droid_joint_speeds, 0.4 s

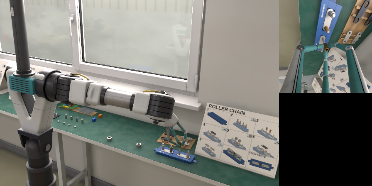R joints 76 88 -100 120 51 -67 64, 477 -559 86, 26 -29 -92, 90 -29 34, 13, tips 0 -12 199, 13 7 199, -9 6 199. Torso joints 361. Base. Camera -846 -948 893, 84 41 -35, 44 -90 1

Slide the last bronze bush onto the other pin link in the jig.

[-0.05, 0.05, -0.03, 0.02, -0.10, 0.14, 0.07, 1.00, 0.000, -0.005, 0.002, 0.004, 0.004, 0.003, -0.005, 0.002, 0.001, 0.000, 0.000, 0.000, 0.000]
